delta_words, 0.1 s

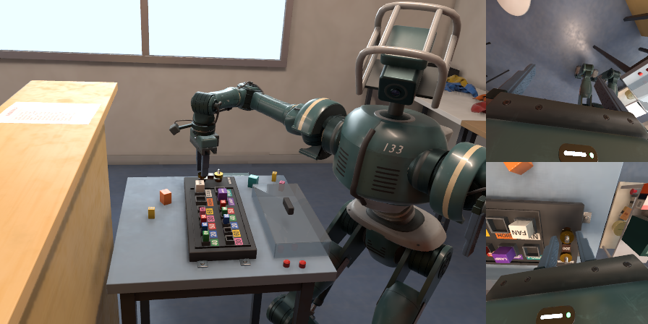R -89 552 1153, 0 100 0, -42 0 91, 33. L 411 359 483, 0 100 0, -66 0 75, 110. Base. Camera 620, 3 41 91, 100 -6 0

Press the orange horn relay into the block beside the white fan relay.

R left 12 up 29 near 12 ccw 2 L right 0
